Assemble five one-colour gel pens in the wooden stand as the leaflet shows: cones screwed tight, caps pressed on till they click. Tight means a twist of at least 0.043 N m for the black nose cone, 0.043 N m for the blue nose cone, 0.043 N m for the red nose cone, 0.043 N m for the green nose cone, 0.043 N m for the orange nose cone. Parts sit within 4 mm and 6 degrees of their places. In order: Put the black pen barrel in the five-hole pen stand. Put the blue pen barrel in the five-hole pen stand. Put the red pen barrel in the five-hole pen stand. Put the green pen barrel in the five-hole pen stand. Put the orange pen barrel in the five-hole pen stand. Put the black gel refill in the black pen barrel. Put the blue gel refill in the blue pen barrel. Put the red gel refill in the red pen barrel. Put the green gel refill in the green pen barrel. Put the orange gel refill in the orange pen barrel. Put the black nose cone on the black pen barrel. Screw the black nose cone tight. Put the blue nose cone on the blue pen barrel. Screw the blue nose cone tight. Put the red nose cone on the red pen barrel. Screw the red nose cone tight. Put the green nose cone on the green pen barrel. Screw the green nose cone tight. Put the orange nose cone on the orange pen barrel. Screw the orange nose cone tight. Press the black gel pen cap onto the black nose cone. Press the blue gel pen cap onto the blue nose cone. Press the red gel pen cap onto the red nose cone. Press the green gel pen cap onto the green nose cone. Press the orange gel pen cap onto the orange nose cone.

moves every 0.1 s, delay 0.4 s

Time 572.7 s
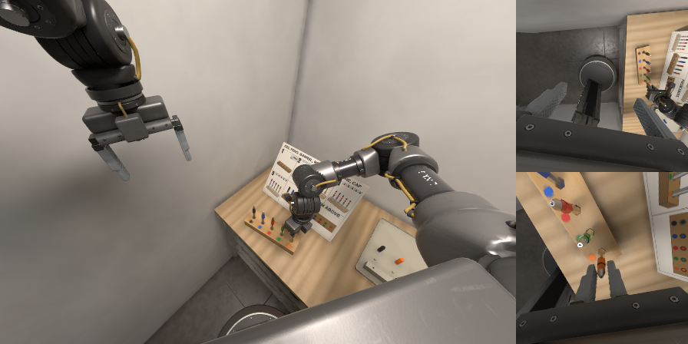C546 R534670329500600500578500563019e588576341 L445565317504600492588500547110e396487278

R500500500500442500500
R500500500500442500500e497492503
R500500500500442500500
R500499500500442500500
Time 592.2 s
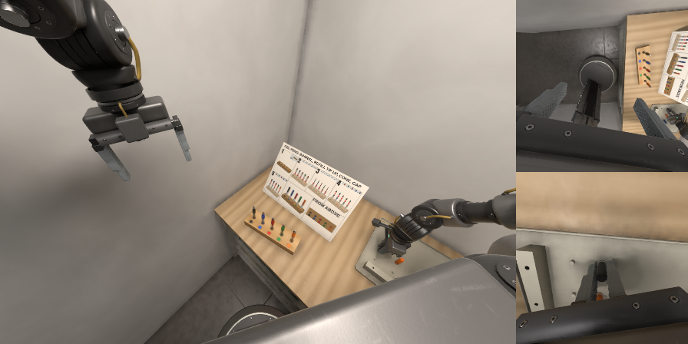C546 R629694321500600500544500590014e643569294 L445565317504600492588500547110e396487278

R500493500
R500486500
R500482500
R497481499
R487475501
R475470503500498499500
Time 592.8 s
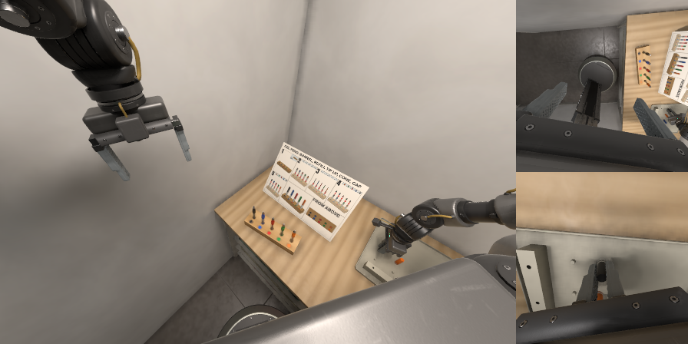C546 R629691321500600500544500590014e644567292 L445565317504600492588500547110e396487278

R461470505500497499500
R451473507499497500500
R445477509499497500500
R445480510499497500500e485502532
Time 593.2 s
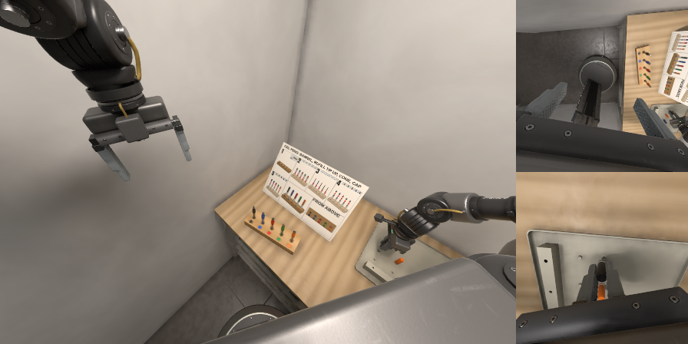C546 R626683321500600501544500590014e646564289 L445565317504600492588500547110e396487278

R443482510500497500500e481502537
R444482511500497500500e474502542
R442484511500497500500
R443485512499497500500
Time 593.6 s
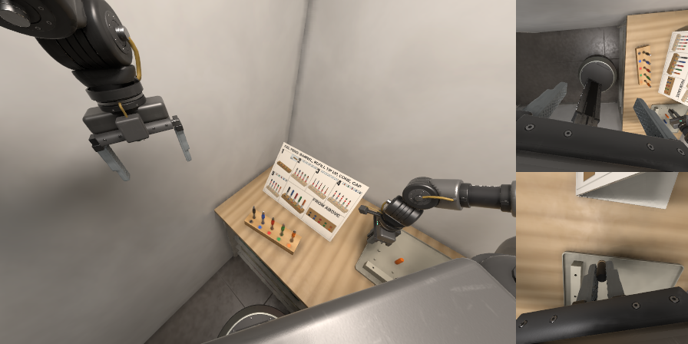C546 R604671324500600500540500592014e643563296 L445565317504600492588500547110e396487278

R443487513499497500500
R442487514500496501500
R443488515500496500500
R444488515500497500500e451496539
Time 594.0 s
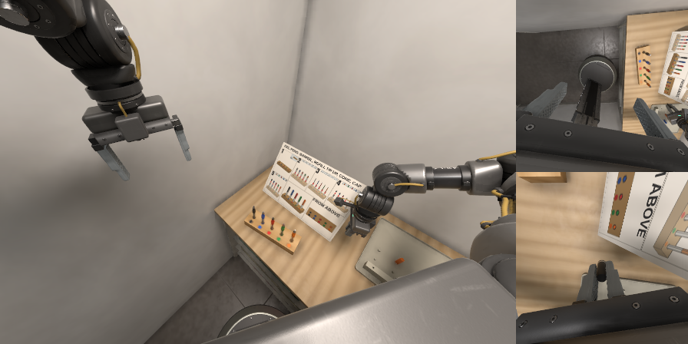C546 R581664329500600500536499593014e631564314 L445565317504600492588500547110e396487278

R444489516500497500500e448494536
R444489516500497500500e447494531
R443490517500497500500e443486529
R443491518500497500500e442485525
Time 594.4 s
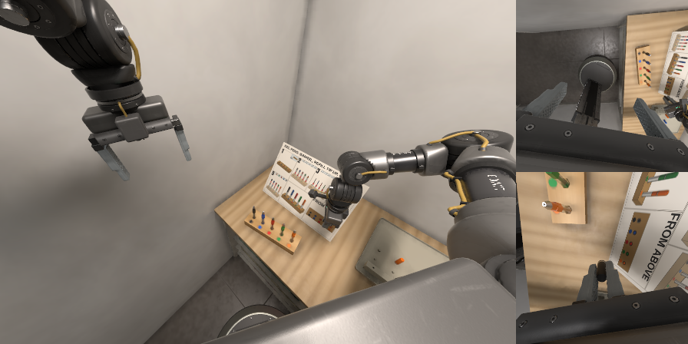C546 R558659335500600500531500595014e612565331 L445565317504600492588500547110e396487278

R443492519500497500500e444491519
R444493518500497501500e446496514
R444495519
R445497519501498500500
